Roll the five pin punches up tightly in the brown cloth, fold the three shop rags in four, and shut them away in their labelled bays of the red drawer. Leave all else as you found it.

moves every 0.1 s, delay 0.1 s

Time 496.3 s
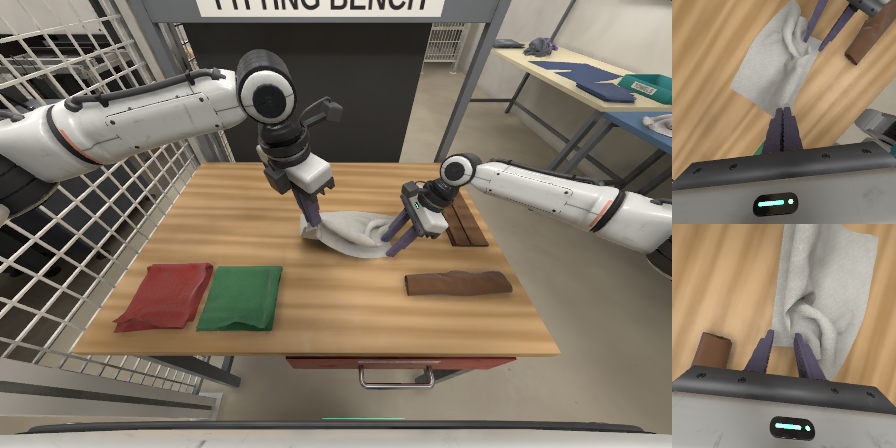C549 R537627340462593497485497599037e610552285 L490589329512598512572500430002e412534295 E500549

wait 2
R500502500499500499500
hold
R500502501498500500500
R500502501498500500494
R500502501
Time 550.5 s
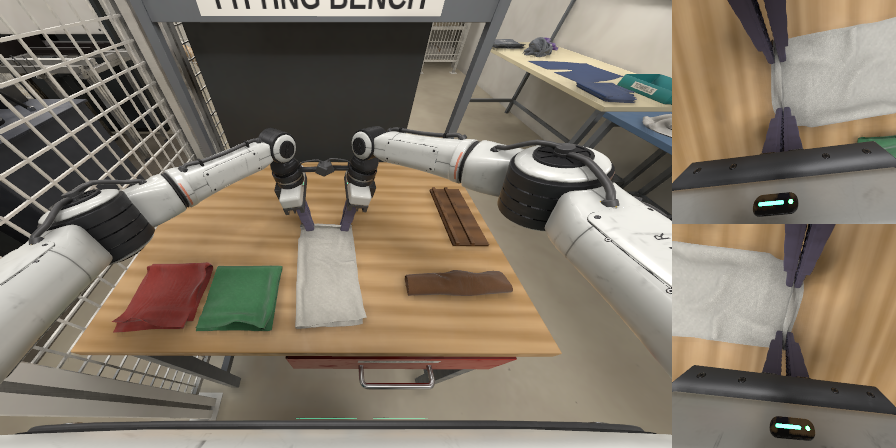C549 R508627357482598497495502600007e566544303 L482627357517599501505500400002e425557297 E500549

R500502498
hold
hold
hold
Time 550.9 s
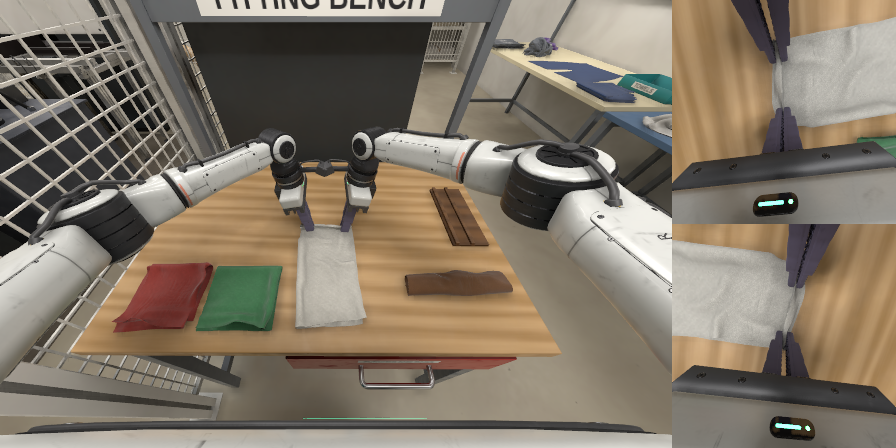C549 R508627357482598497494502600007e566544303 L482627357517599501505500400002e425557297 E500549

R500498498500500500500 L500498498
R501494495501500500500 L500494496
R501492494502500500500 L500492495
R500491494 L501491494
R500489492501500500500 L501489492
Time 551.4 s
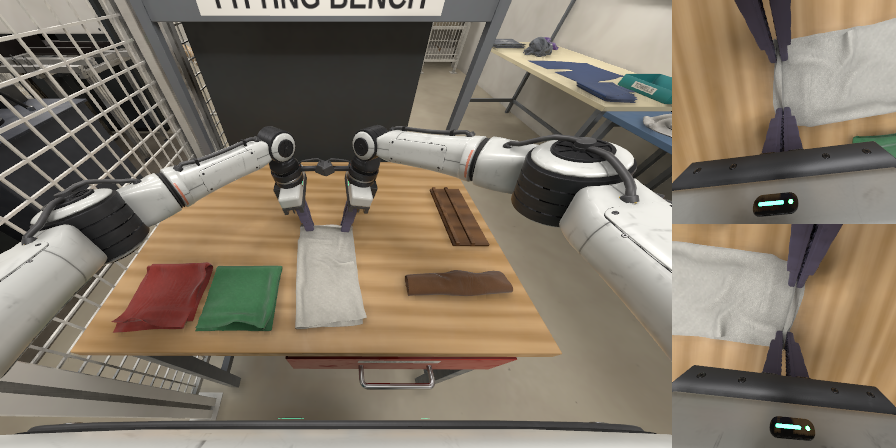C549 R508625355482598499494500600007e570541303 L483625355517599501505500400002e423556296 E500549

R501486489 L501486490
R501485487 L501485488
R501485487 L500485487e490492499
R501485488499500500500 L501486487
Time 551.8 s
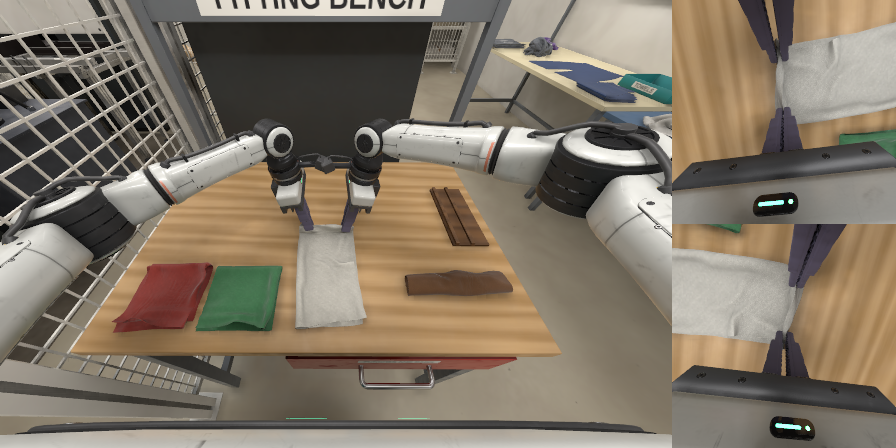C549 R508620351482598500495499600007e575537302 L483620351517599501505501400002e419555296 E500549

R501487489 L501487489
R500492493 L501492493
hold
hold
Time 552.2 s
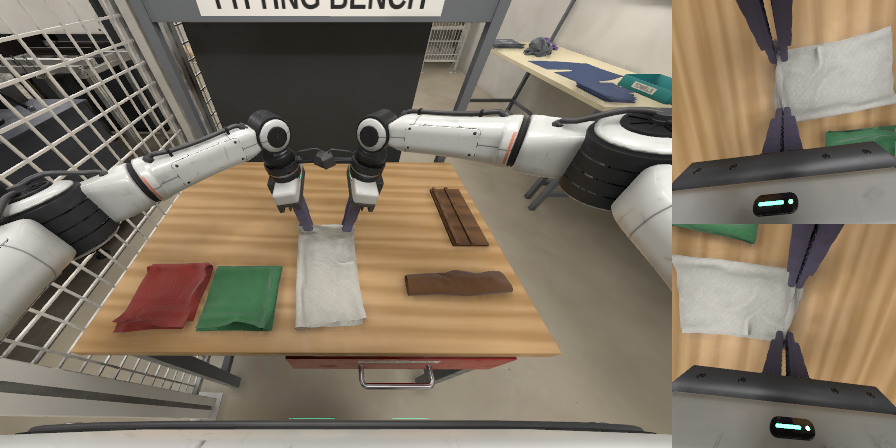C549 R509614346482598500495499600007e579534302 L483614346517599501505501400002e416552295 E500549

L500500500
R500499498 L500499498
R500493491501500500500 L500493491
R501486484e512484496 L501487482501500500500
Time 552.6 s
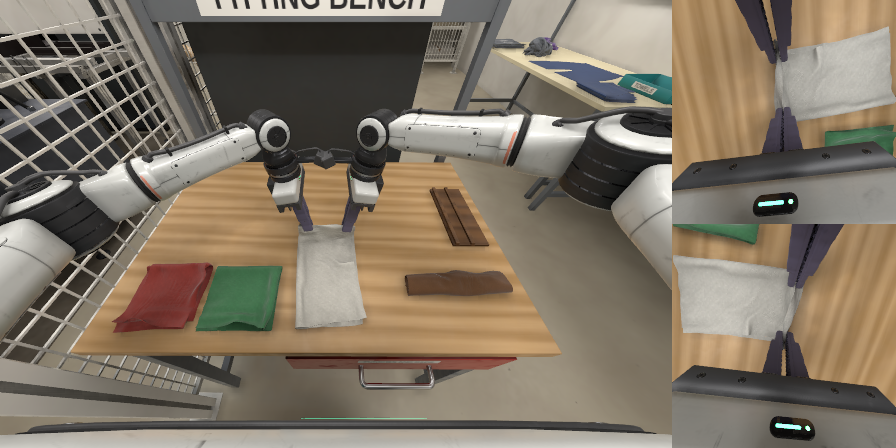C549 R509614346482598499495500600007e579534302 L483614346517599501505500400002e416552295 E500549

R501483480502500500500e514482495 L501484478502500500500
R501483479 L501484478
R501483480501500500500 L502484479501500500500
R501484481501500500500 L502484479501500500500
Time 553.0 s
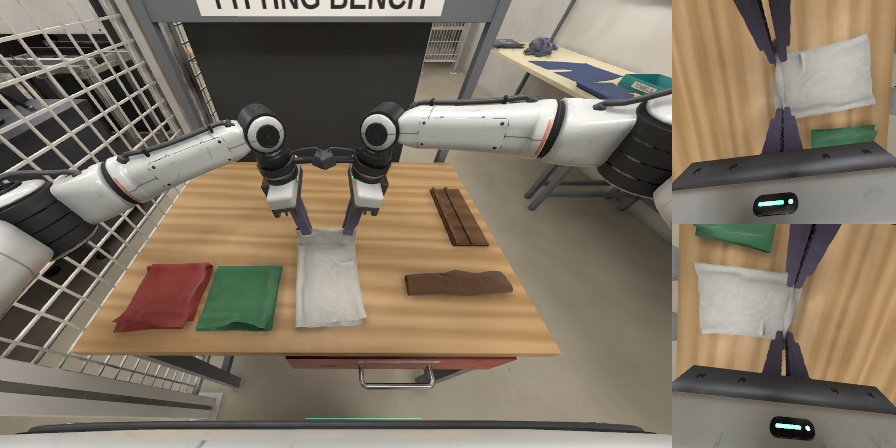C549 R509607338482598502495497600007e585527300 L484608337517598504505503400002e410551293 E500549

R501483480501500500500 L501484478501500500500
R501485480501500500500 L501486478501500500500
R500493483501500500500 L501494482501500500500
R500502485502500500500 L501502486501500500500
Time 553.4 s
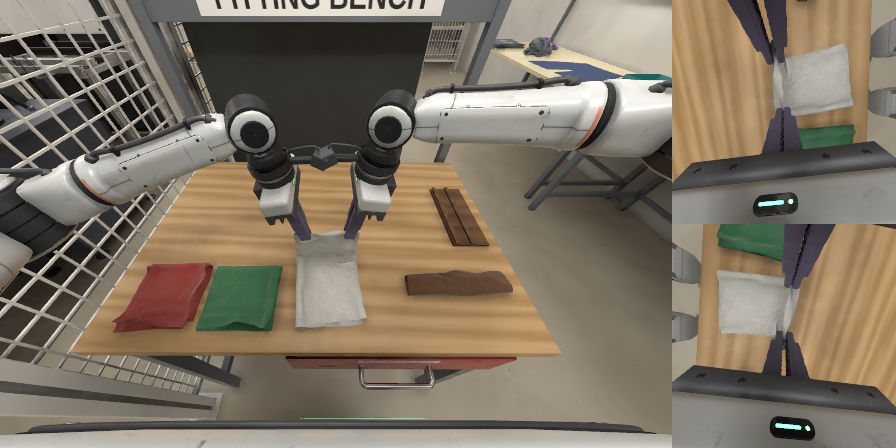C549 R509600329482598505495494600007e590523297 L485601328517598506505506400002e406549292 E500549

R501506487 L501506487502500501500
R501507486502499500500 L501507486502500501500
R500511484503500500500e504498498 L501511484503501500500
R500515483503500500500e502500499 L501515483503501500500
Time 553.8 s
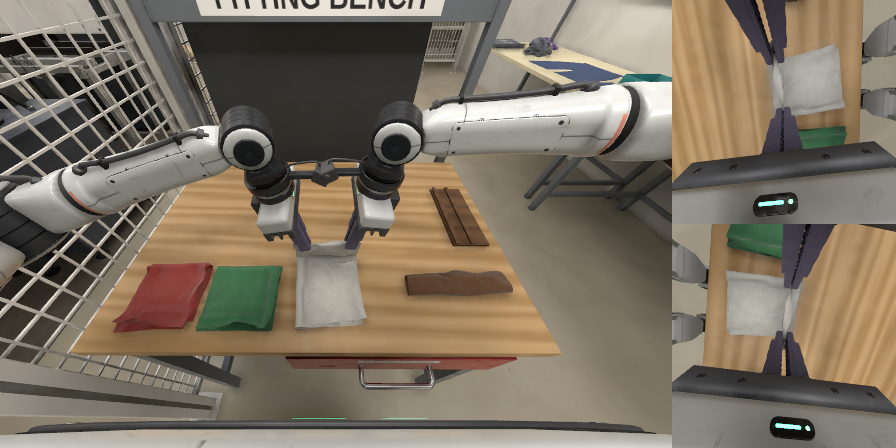C549 R510602323482598508495491599007e592522296 L485603321516598509505509401002e405550290 E500549

R500517482503500500500e504502499 L501517482503500500500
R501518481503500500500 L501517481503500500500
R501518481504500500500 L501517481504500500500
R501517481504500500500 L501517482504500500500e495507495
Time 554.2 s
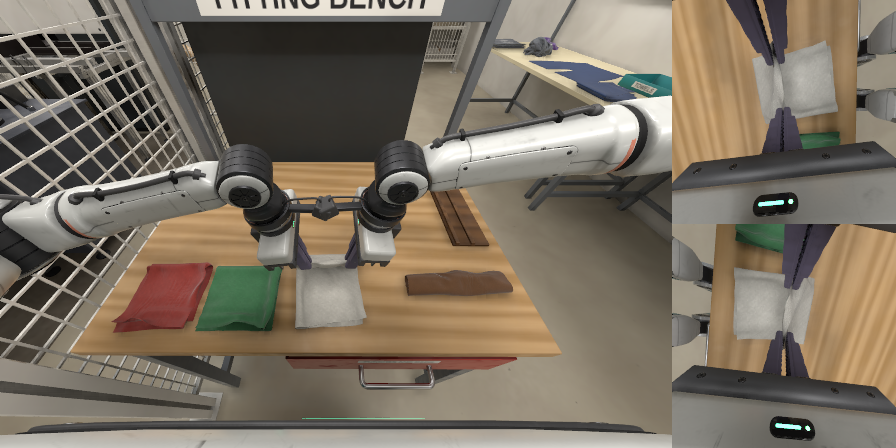C549 R510609315482597513495486599007e594523296 L486609313516598514504514401002e402554288 E500549

R500515484503500500500 L500515484503500500500
R500513486502500500500 L500512487503500500500
R500512488502499500500 L501511488503500500500
R501511488503500500500 L501511488503500500500
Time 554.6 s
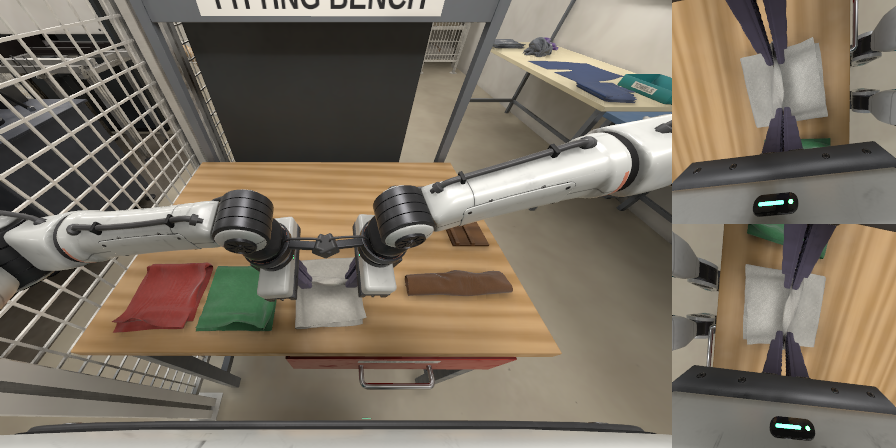C549 R510616307482597518495481598007e593525296 L486616306516597520504519402002e400557286 E500549

R500511488503500501500 L501511489503500500500
R500512488503500501500 L501511488502500500500
R501512488502500500500 L501511488502500500500
R501510488502500500500 L501511489503500500500
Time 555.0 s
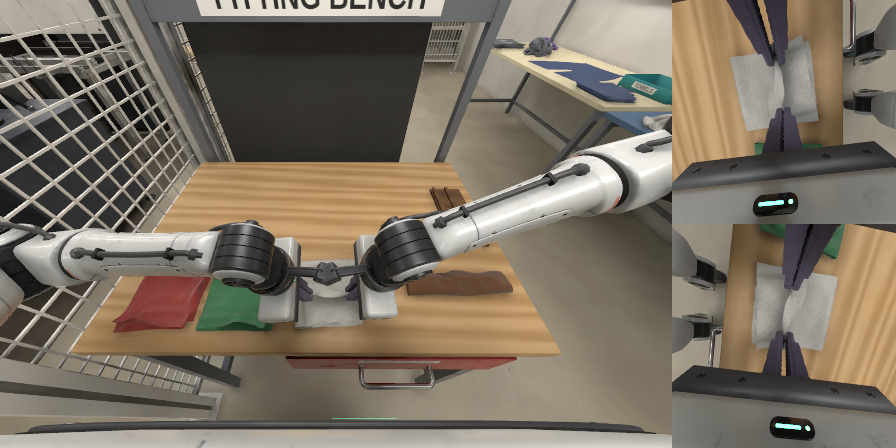C549 R510621302481595523495476597007e592529297 L486621301516596524505523403002e401561284 E500549

R500506493 L500507493
hold
hold
L500500500
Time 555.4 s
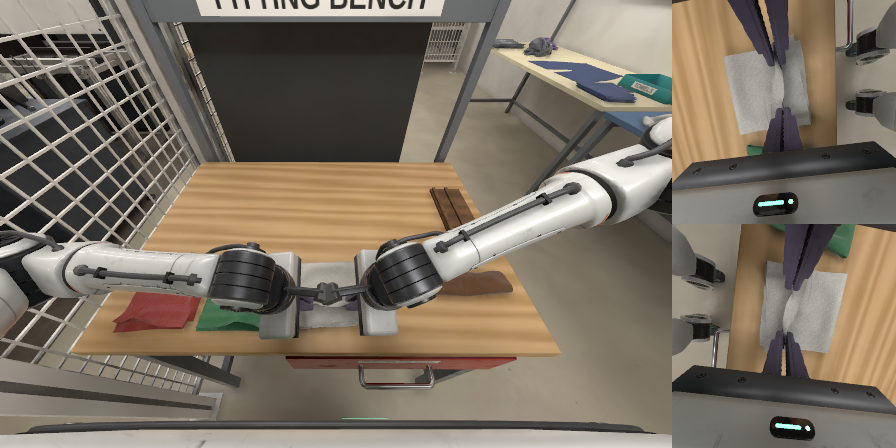C549 R510624299481595525495474596007e591532298 L487624298516595526505526404002e401563283 E500549

R500500500500500500503 L500500499500500500510
R500500498499500500500 L500500497499500500508
R500500495498500499513 L500500495498500500518
R501500494497500499500 L501500494497500500500
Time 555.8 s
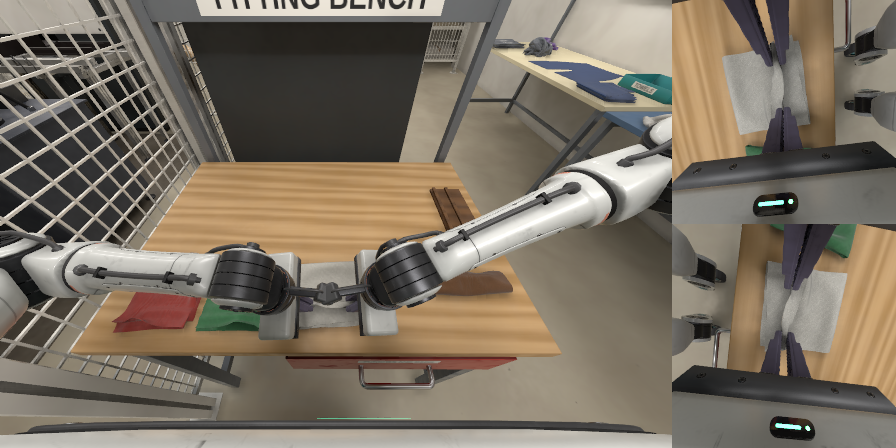C549 R511624298481595524495475597019e591532298 L487624297516595525505525403002e401563283 E500549

R501500494497500500510 L501500494497500500526
R501500494497500500500 L500500495497500500500
R500500494497500500510 L500500494497500500513
R500500494497500500500 L500500494497500500500
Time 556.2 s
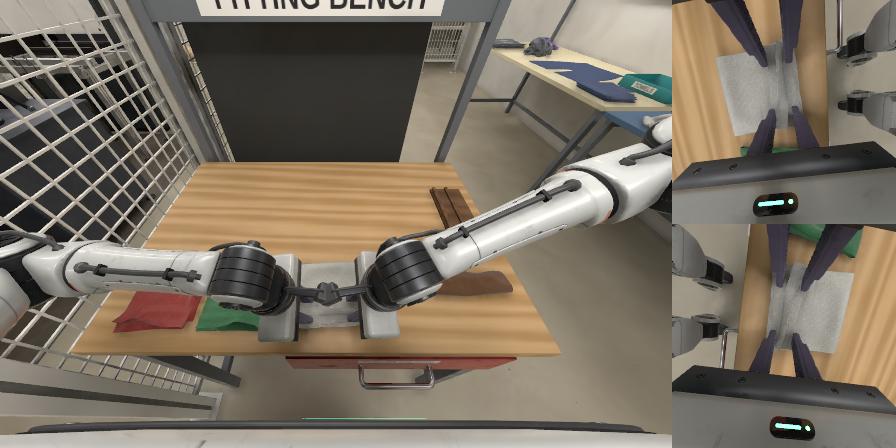C549 R511624296482596519495479598039e591532298 L487624295516596521505520402039e401564283 E500549

R500499494497500500500 L500499494497500500500
R500494496496500500500 L500494496496500500500
R501489497495500500500e503488498 L500488498495500500500
R501486498494500500500 L499486498494500500500
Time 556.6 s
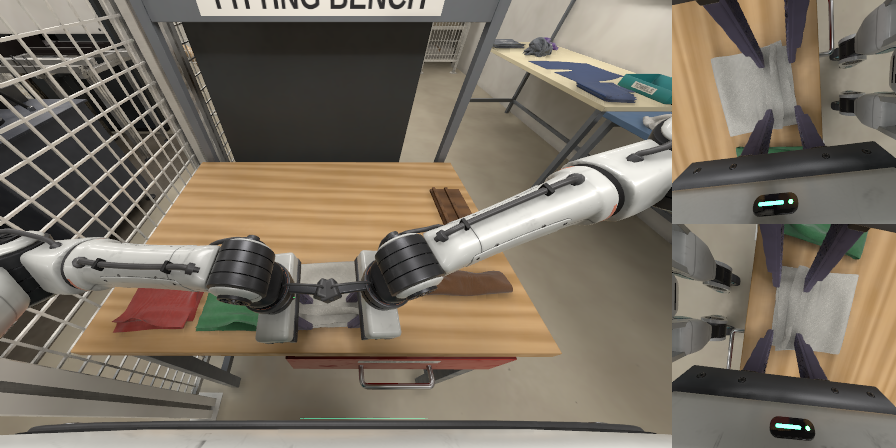C549 R511622293482597514495485599040e592531298 L487622292516597515505515401040e401563284 E500549

R501487498495500500500 L499487498495500500500
R500492499497500500500 L500492499497500500500
hold
hold
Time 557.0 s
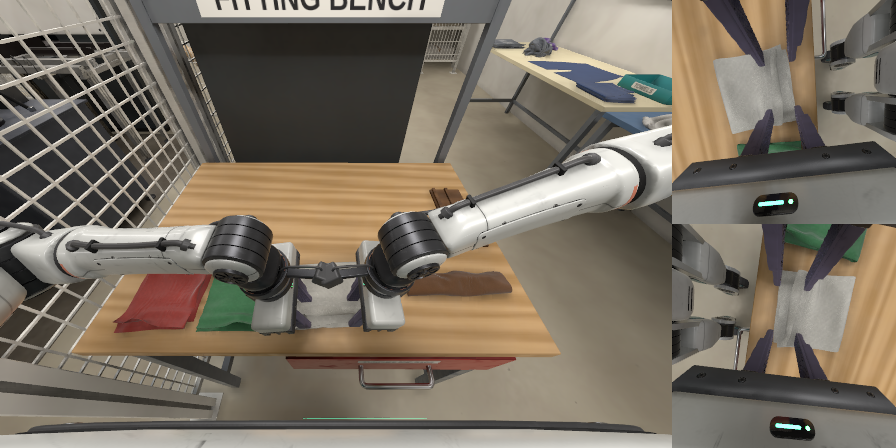C549 R511618293482598508495491599040e594527296 L487618292517598509505509400040e401560285 E500549

hold
R500501510497500500488 L500501510497501500488
R499501520494501500476 L501501521495501500476
R498501524493502500500 L501501525494501499500
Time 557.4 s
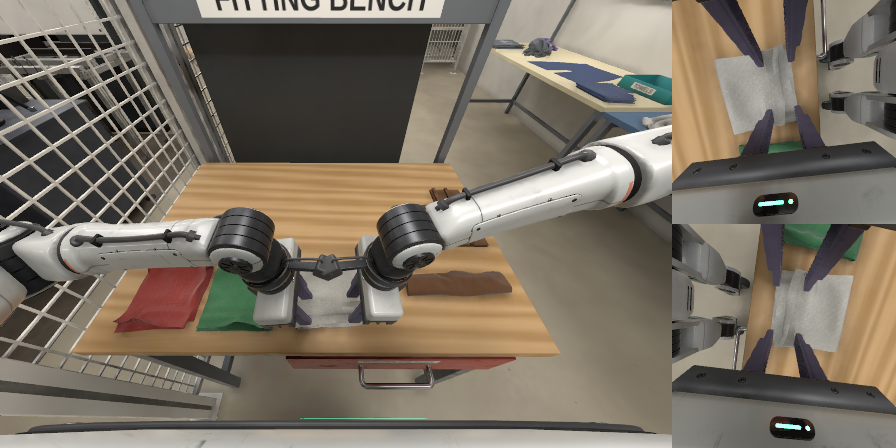C549 R511618296482598505495494600040e594527297 L487619295517598506504506400038e401560285 E500549

R498500524494502500467 L501501524494502499480
R498500523494501500500 L501501523494502500500
R499503521494501500479 L501502522494501500495
R500513515 L501512515496500500500
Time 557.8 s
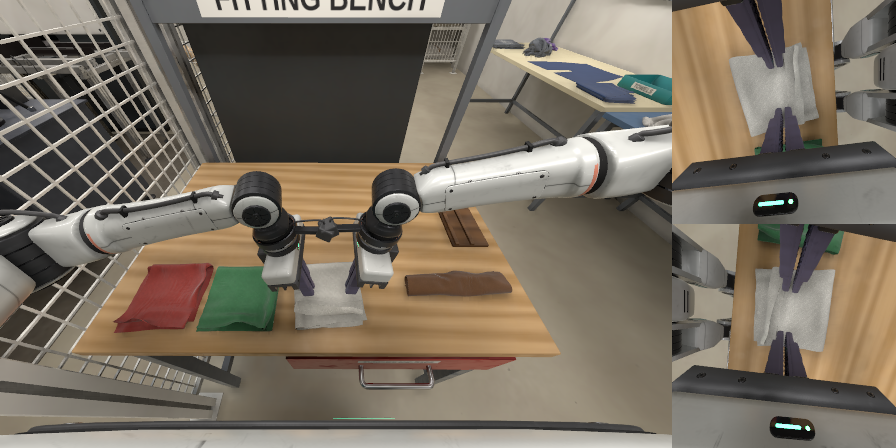C549 R510619306482598495497504600000e593530297 L487619305517598496501496400000e403559287 E500549

R500521506499501500500 L500522506
R500518501 L500519501
R500510500500500500500 L500510500
R500507501e497499501 L500506500
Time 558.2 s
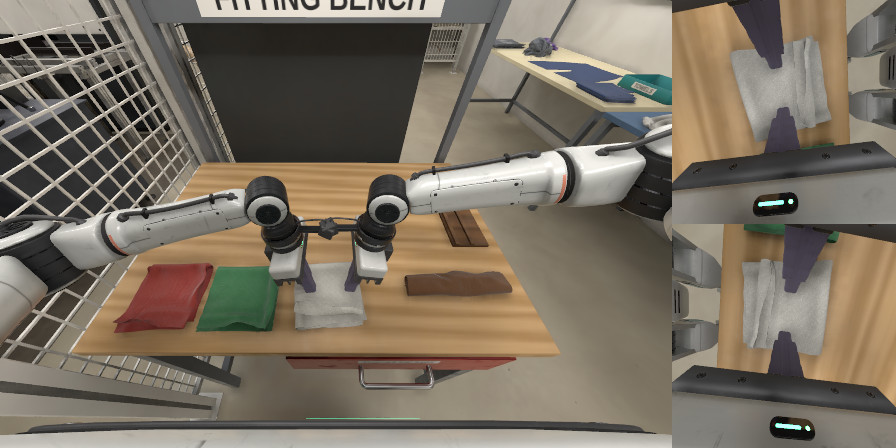C549 R510626309482598493498507600000e591535298 L487626308517598494501493400000e405562287 E500549

R500507500500500500510e497500502 L500505500501500500510
R500503498501500500509 L499503498501500500509
R500501496501500500515 L500501496502500500515
R501502496502500500500 L500500495
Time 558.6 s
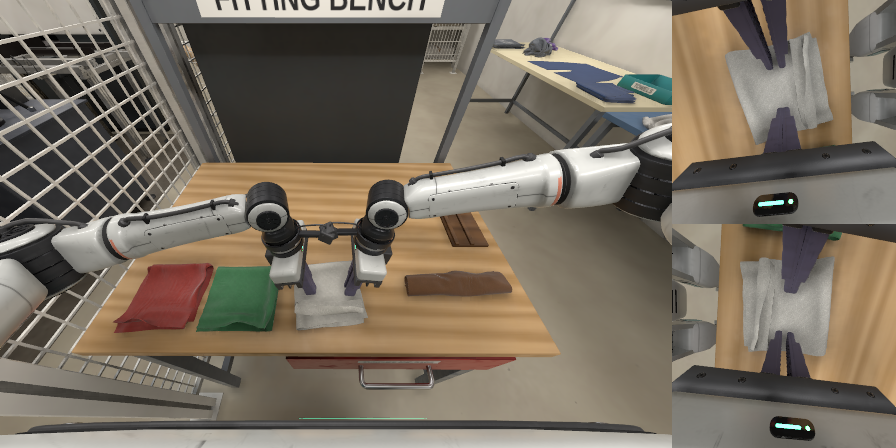C549 R510627308482598494498506600010e591535298 L487628307517598495501495400009e405563286 E500549

R501502496502500500515 L500501496501500500515
R501502494 L500501495501500500500
R500502494501500499517 L500500495501500500510
R500502494 L500501495
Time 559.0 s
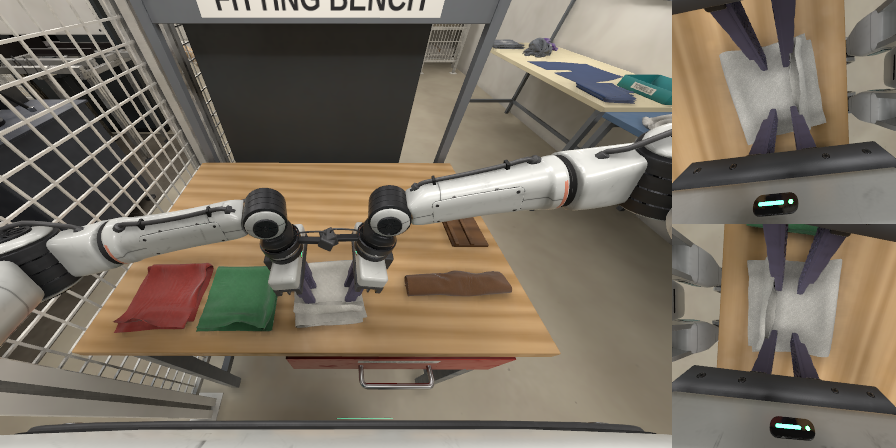C549 R510627306482598496498504600033e591534298 L487628305517598497501497400034e404563286 E500549

R501502494500500500510 L499501495501500500510
R501502493500500500500 L500500494
R501502494500500500510 L500501494500500500510
R500502493500500500500 L500501494
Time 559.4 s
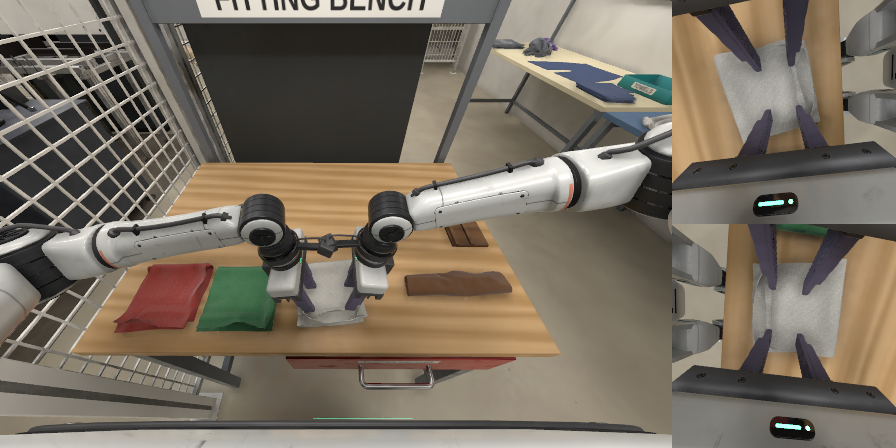C549 R510627304482598498498502600053e591534298 L487627303517598499501498400053e403563285 E500549

R501502493500500500509 L500501494500500500509
R501502493 L500501495
R501502494500500500508 L500501495500500500509
R500502494 L500501495
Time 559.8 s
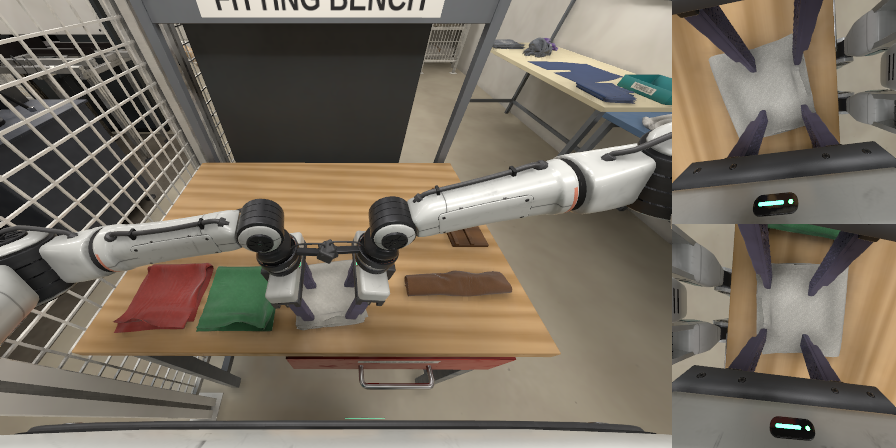C549 R510627302482598498498501600071e592534298 L487628301518598499502499400071e402564284 E500549

R501502495499500500508 L500501495500500500508
R501502494 L500501495
R501502495499500499507 L500501495500500501509
R501502494 L500501495e500496503
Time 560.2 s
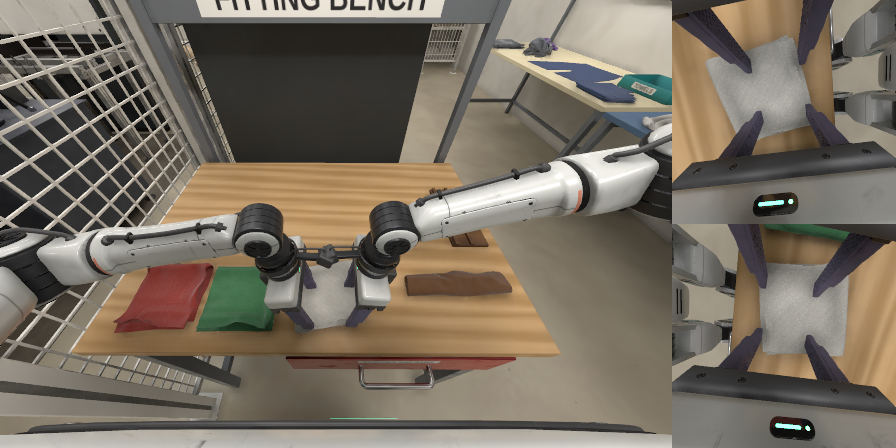C549 R510627300482598499498501600086e592534298 L487627299517598499502499400088e402564284 E500549

R501502495 L500501495e499497502
hold
R501502498499501500500
hold
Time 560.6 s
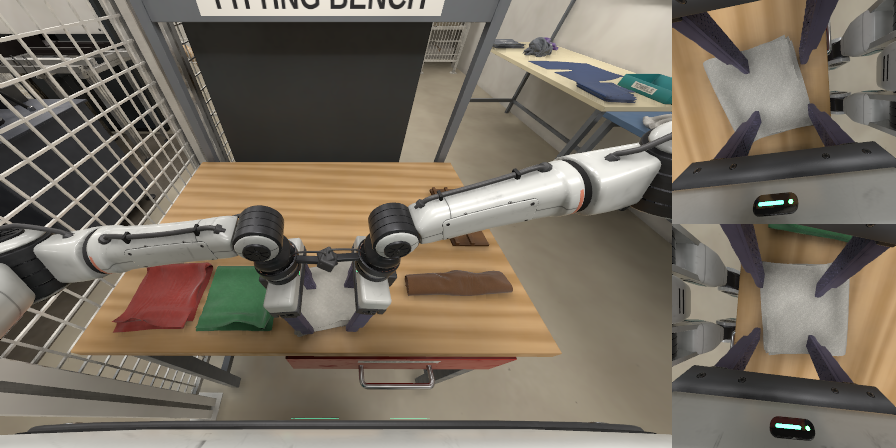C549 R510627299483598499498501600087e592533298 L487627297517599500502499400088e402563285 E500549

hold
R501492498 L500491499
R502482498499500500488e502485498 L498481500500500500490
R510476500500500499500e509482495 L490476502500500501500
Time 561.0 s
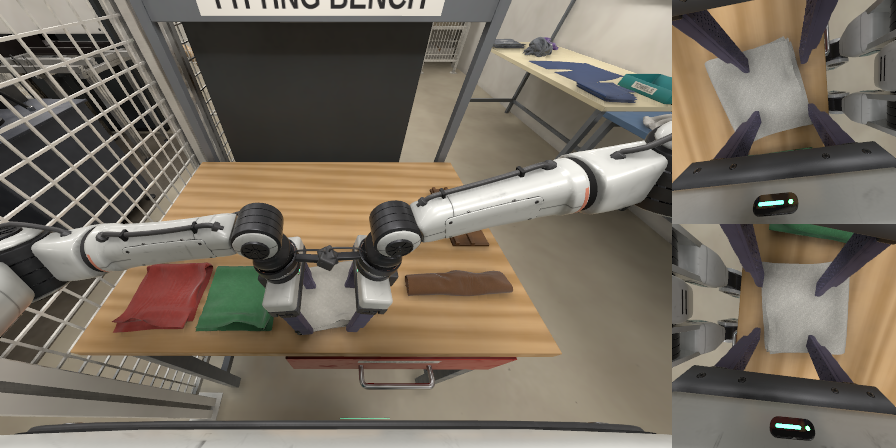C549 R510624298483598498498501600086e592533297 L487624297517599499502499400088e402562285 E500549

R519475501500500497476e516483491 L481476502500501502481
R522476501500500497500 L477475503500501503500
R523476501501500497463 L476475502500500503491
R523475501501500497500 L476475502500500503500
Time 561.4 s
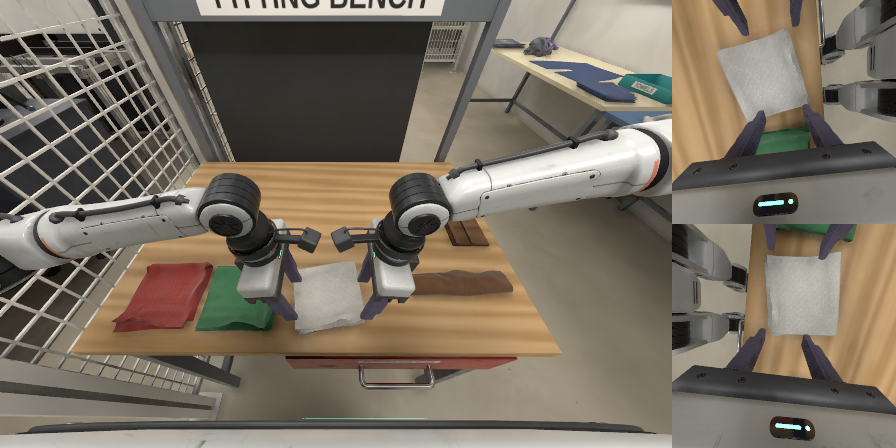C549 R518613298486599499498500600057e598525294 L479613298514599500501499400061e397556284 E500549

R521477501500500497500 L478477502500500503500
R513486501 L486486501
L495496500500500501500
R500500500500500499500 L500501500500500501500
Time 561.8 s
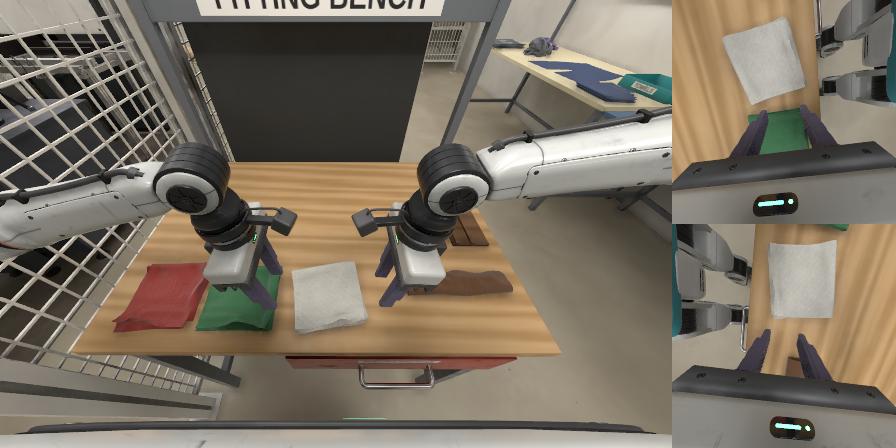C549 R526605299488599500498500600049e605520289 L471605298511599500501500400060e392550281 E500549

hold
hold
L500500500
B494500500
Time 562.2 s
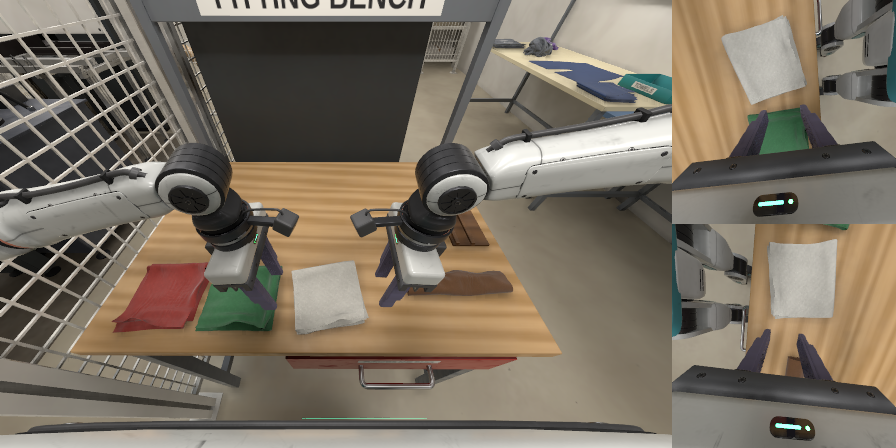C549 R525605299489599500498500600049e605520289 L471605298510599500501500400060e392550281 E500549

B485500500
B474500500
B463500500
B454500500
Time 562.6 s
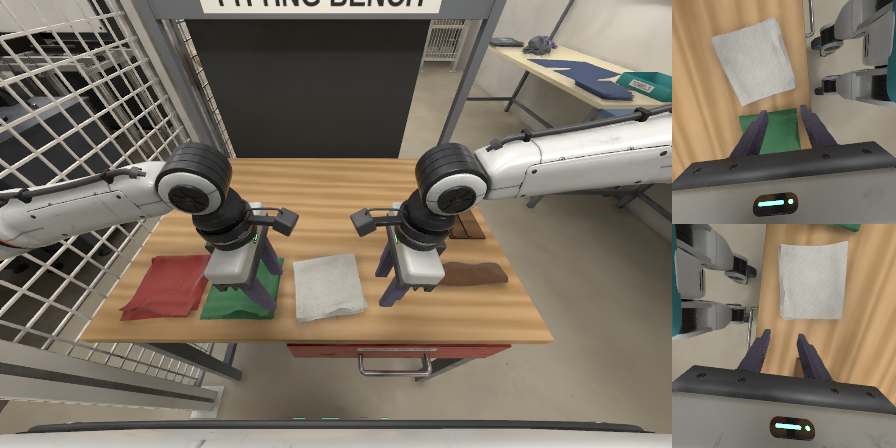C549 R525606299489599500498500600049e605520291 L471605298510599500501500400060e392550283 E500549

B447500500
B442500500
B438500499
B435500499
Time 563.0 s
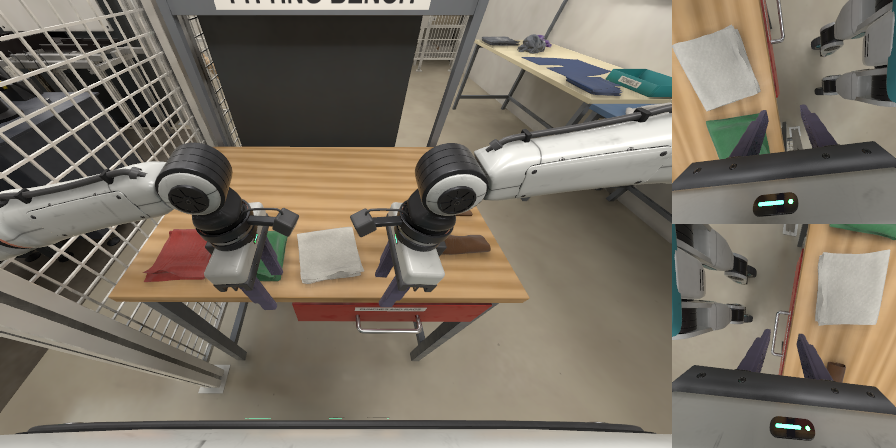C549 R525605299489599500498500600049e605520293 L471605298510599500501500400060e392550285 E500549

B434500500
B436500500
B440500500
B444500500
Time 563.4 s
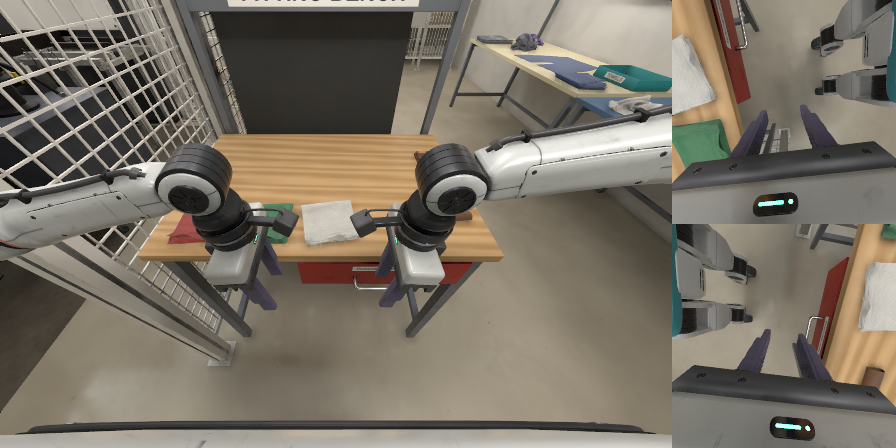C549 R525605299489599500498500600049e605520293 L471605298510599500501500400060e392550285 E500549

B450500500
B459500500
B468500500
B478500500
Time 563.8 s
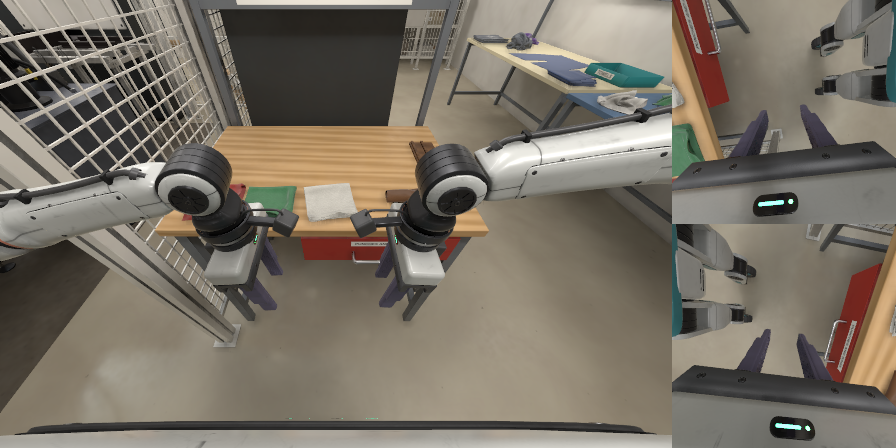C549 R525605299489599500498499600049e605520291 L471605298510599500501500400060e392550284 E500549

B488500500
hold
hold
hold
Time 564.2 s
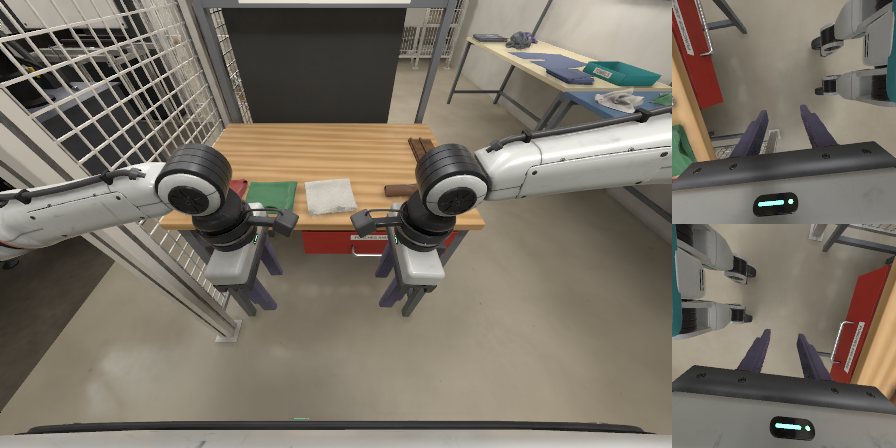C549 R525605299489599500498500600049e605520289 L471605298510599500501500400060e392550281 E500549

hold
hold
hold
hold
R505514516505500501497
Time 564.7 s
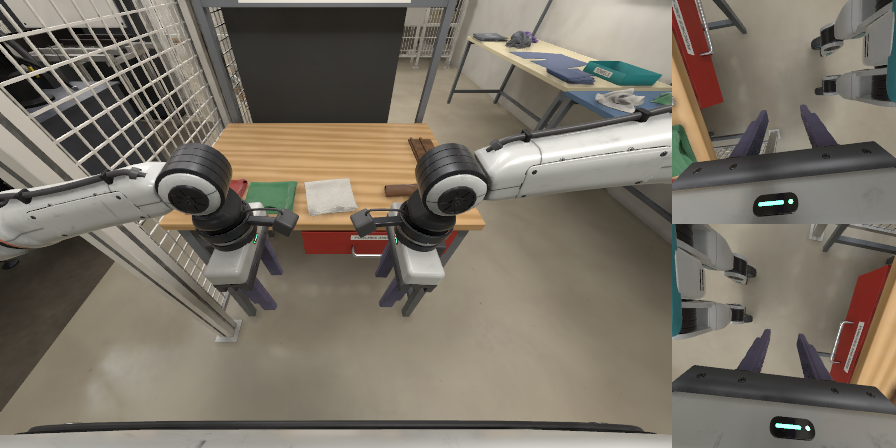C549 R525605299489599500498500600049e605520289 L471605298510599500501500400060e392550281 E500549

R509529532510500502494
R511534537512499502500
R511534538513499502490
R511533538513500503500
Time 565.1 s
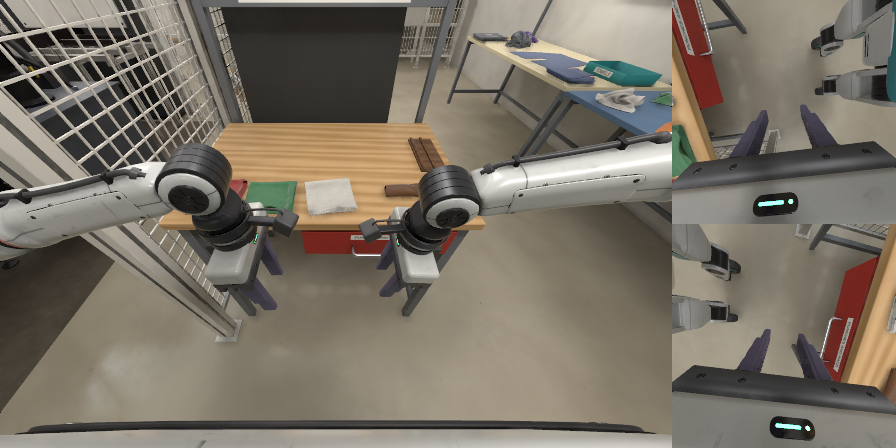C549 R528616310487599511498488599048e607525289 L471605298510599500501500400060e392550281 E500549

R511533538513500503497e507518497
R511533537513499502500
R511532537513499502497
R511532537512500503500
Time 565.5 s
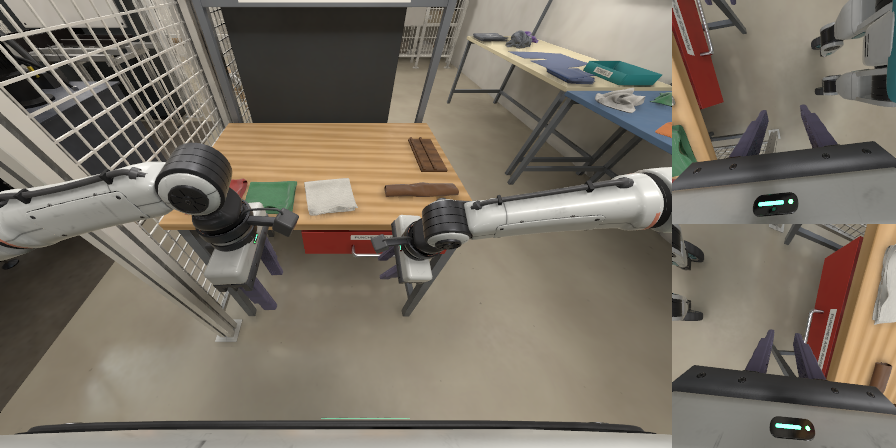C549 R533630326483594529497470595036e609534288 L471605298510599500501500400060e392550281 E500549

R511533538513500503496
R511532538513500502500
R510529534512499502500
R506518521508499502500
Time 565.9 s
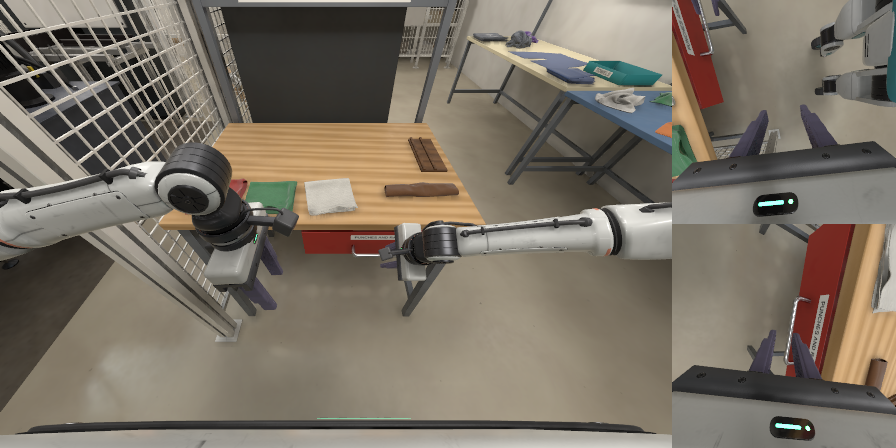C549 R538645343480587546498453588029e610546287 L471605298510599500501500400060e392550281 E500549

hold
R500500502501501500500
R500499501
hold
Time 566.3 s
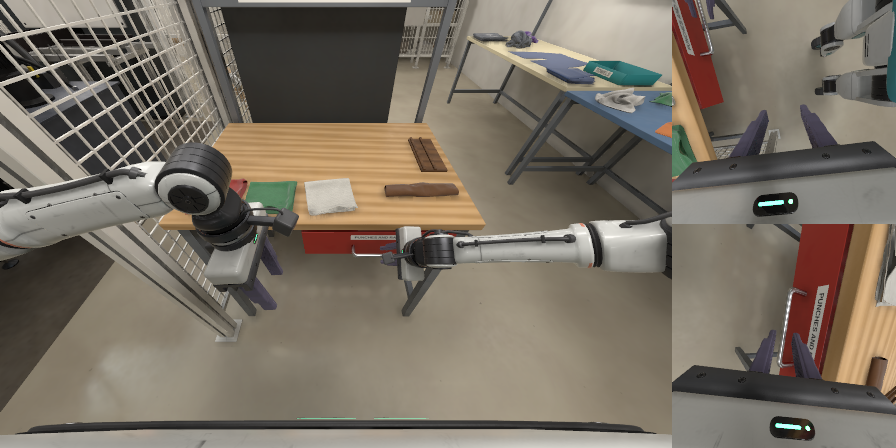C549 R539649348478583551499447585029e609551286 L471605298510599500501500400060e392550281 E500549

hold
R500500500
hold
R500500501
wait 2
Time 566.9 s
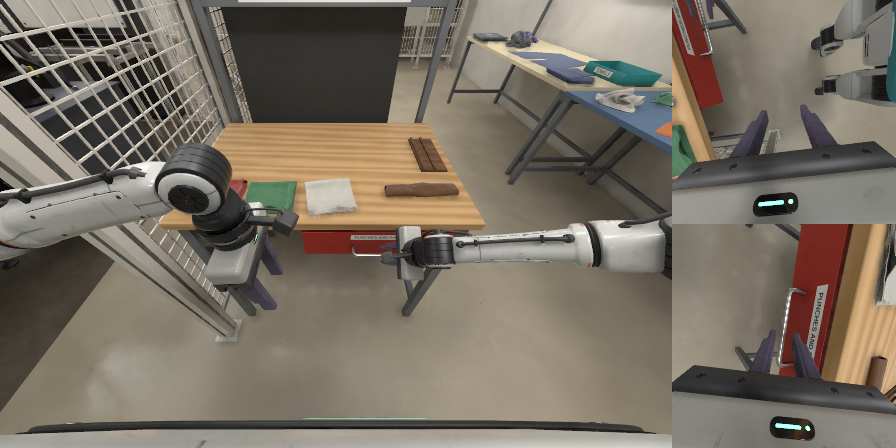C549 R539649348479583551499447585029e609551286 L471605298510599500501500400060e392550281 E500549

hold
R498506504
R497512507
R496515508
R496514508
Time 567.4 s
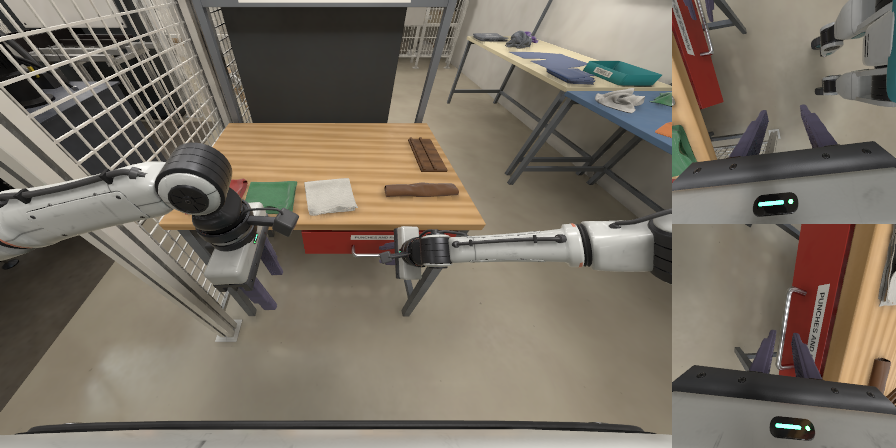C549 R539652350479583551499447585029e608553287 L471605298510599500501500400060e392550281 E500549

R496514508e488507506
R497513507
R498507505
hold
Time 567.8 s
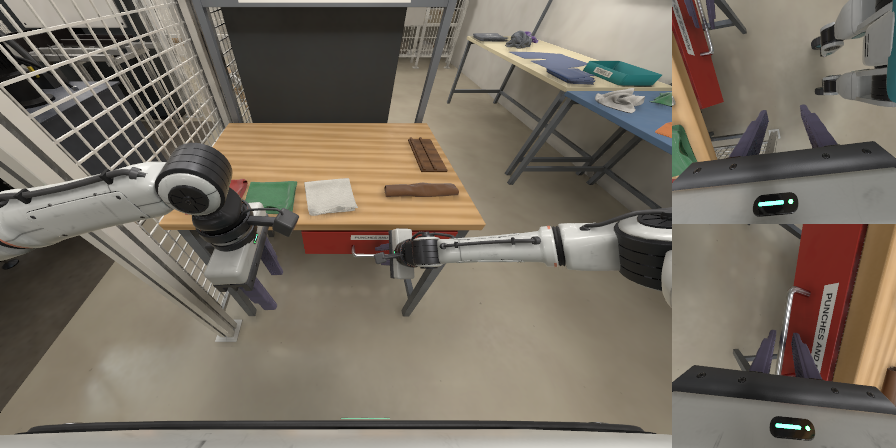C549 R537658354479583551499447585029e603556289 L471605298510599500501500400060e392550281 E500549

R500500500
R500500499500500500470
hold
hold
hold
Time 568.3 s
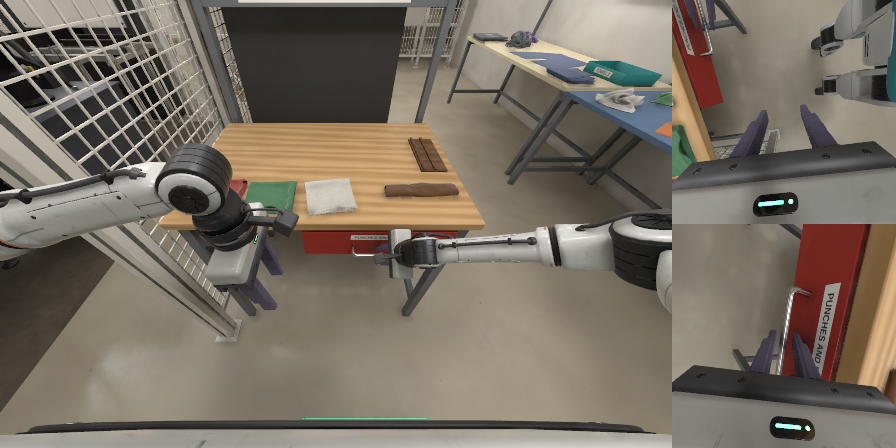C549 R537659354479583551499447585029e602556289 L471605298510599500501500400060e392550281 E500549

hold
R500500501
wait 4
R500500499
R500500498
